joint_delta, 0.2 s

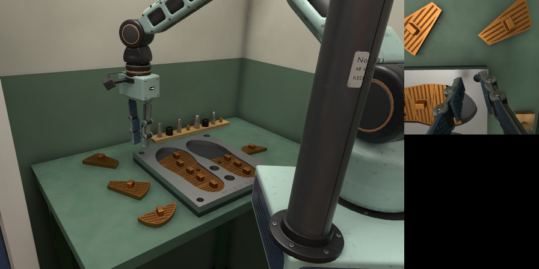R joints -23 51 40 86 -36 57 -69, 398 424 933, 0 -1 -100, 62 79 -1, 28. Torso joints 398. Base. Camera -376 280 1284, 92 -3 -39, -1 -100 5

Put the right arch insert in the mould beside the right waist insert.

R440558508387484552438500
